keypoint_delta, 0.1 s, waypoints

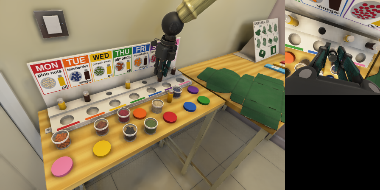R 109 360 648, -7 99 11, 84 0 54, 24. Base. Camera 1328, 3 62 79, 100 -5 0

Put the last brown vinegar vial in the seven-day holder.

R431510514502500504494500500 B500500500
